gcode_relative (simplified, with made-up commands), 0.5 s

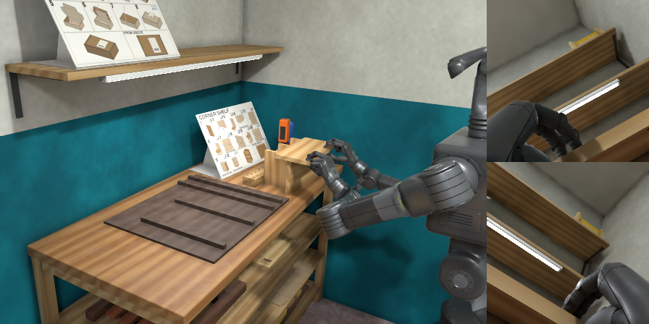R 624 -287 159, 97 25 -3, 3 -1 100, 9, tips 12 34 122, 19 58 122, 5 58 122, -10 43 56, -22 42 51. L 590 -100 159, 100 -5 -5, -5 1 -100, 9, tips 15 -33 123, 28 -58 122, 7 -58 122, -10 -43 56, -22 -42 50. Base. Camera -179 1228 689, 60 -73 -34, -76 -65 3

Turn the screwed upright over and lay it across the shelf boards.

T1 G91 G1 X0.3 Y-1.1 Z2.2 A0.0 B-0.4 C-0.1 S0.0
T1 M100 (thumb) 0.2 0.3 -1.6
T1 M100 (index) 0.5 1.2 -0.1
T2 G91 G1 X0.0 Y0.0 Z0.0 A0.0 B0.0 C0.0 S0.0
